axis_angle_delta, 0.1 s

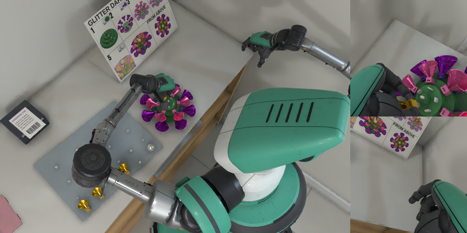R 388 -332 1031, -1 -1 -100, 100 -1 -1, 52, tips 15 1 125, 15 92 126, 6 43 74, -10 40 66, -22 39 59. L 486 -1 902, 7 1 -100, -4 100 0, 1, tips 15 -35 124, 16 -59 125, 6 -44 64, -10 -41 57, -22 -41 52. Camera 27 384 1938, 31 -32 -89, -59 -80 8

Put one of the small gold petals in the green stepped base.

right position: 0.0 0.0 0.1; rotation: 0.71 -0.62 0.34 0.1; thumb: 0.1 0.0 -0.1; index: 0.0 0.0 0.0; middle: 0.0 0.0 0.0; ring: 0.0 0.0 0.1; little: 0.0 0.0 0.0
left position: 1.1 -1.3 -0.8; rotation: -0.65 -0.76 -0.06 1.0; gripper: 0.0; thumb: 0.1 -0.9 -0.3; index: 0.1 0.9 -0.3; middle: 0.0 -0.1 -0.2; ring: -0.1 -0.1 -0.1; little: 0.0 -0.1 -0.1
